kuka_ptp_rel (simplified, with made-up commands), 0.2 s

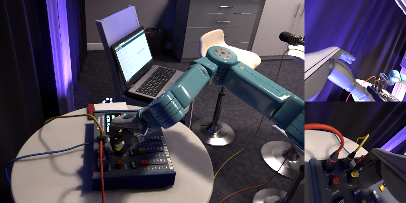R joints 135 70 -123 113 -123 89 -73, 524 -455 986, 16 -3 -99, 45 -89 10, 5, tips 15 32 124, 16 59 126, 6 44 68. L joints 27 41 -9 144 68 -35 65, 409 75 1128, 0 -99 -13, -91 6 -40, 96, tips 15 12 123, 21 -106 124, 4 -106 125. Torso joints 232. Camera 688 124 1533, -34 -77 -54, -93 36 8

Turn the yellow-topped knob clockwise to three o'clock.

R: PTP_REL {A1 -2.52, A2 -4.98, A3 1.74, A4 -4.97, A5 5.04, A6 6.41, A7 11.67}
R: GRIP(0.0)
R: SET_middle({middle_x 0.0, middle_y 0.1, middle_z -1.6})
L: PTP_REL {A1 0.05, A2 -0.05, A3 -0.06, A4 -0.02, A5 -0.06, A6 -0.04, A7 0.03}
